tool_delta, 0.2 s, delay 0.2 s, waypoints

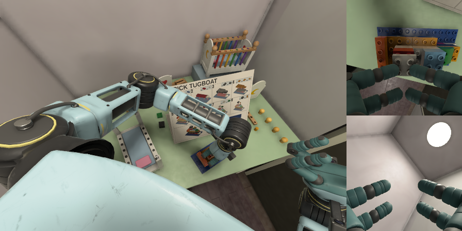R 263 192 68, -37 -85 38, 75 -51 -42, 34, tips 19 -25 109, 19 25 109, -19 25 110, -19 -25 110. L 176 561 160, 0 100 0, 85 0 53, 12, tips 19 14 109, 19 -14 109, -19 -10 107, -19 9 107. Base. Head 29 57. Camera 661, 0 84 54, 100 0 0

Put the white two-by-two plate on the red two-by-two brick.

R501499501500500500501t500500501i500500501m500500500r500500500 L501499504499499502488t500497498i500505497m500500500r500500500 B500500500 E499500
